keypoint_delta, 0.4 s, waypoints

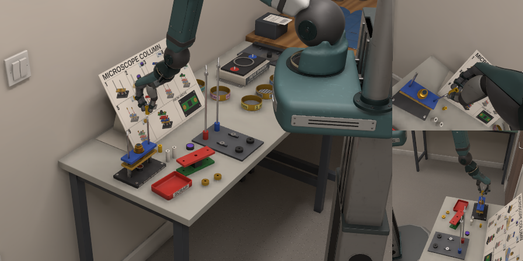R -151 1000 1747, 0 100 0, -76 0 65, 6, tips 15 36 124, 23 57 125, 6 56 125. Base. Camera 1220, 0 53 85, 100 0 0

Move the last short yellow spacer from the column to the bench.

R522479514498501503507501498t501506498i500497499m500496498 B500500500
